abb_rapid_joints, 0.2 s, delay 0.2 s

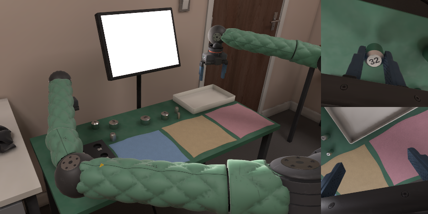R joints 98 18 -87 76 95 -97 58, 893 29 202, 0 0 -100, 0 -100 0, 110. L joints 71 62 -59 66 76 -98 16, 850 737 59, 0 0 -100, 26 -97 0, 31. Torso joints 474. Base. Camera -249 696 727, 83 -29 -48, -31 -95 4
T_ROB_R: MoveAbsJ [97.7,18.4,-87.1,76.3,95.5,-96.5,58.5], vmax, fine, tool0;
T_ROB_R: g_MoveTo 110.0;
T_ROB_L: MoveAbsJ [71.1,62.0,-59.4,66.3,76.2,-98.1,15.9], vmax, fine, tool0;
T_ROB_L: g_MoveTo 31.3;
Set_torso [474.4];
Set_base [0.0,0.0,0.0];

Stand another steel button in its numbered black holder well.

T_ROB_L: MoveAbsJ [69.1,66.7,-57.5,77.6,78.9,-100.2,22.5], vmax, fine, tool0;
T_ROB_L: g_MoveTo 21.5;
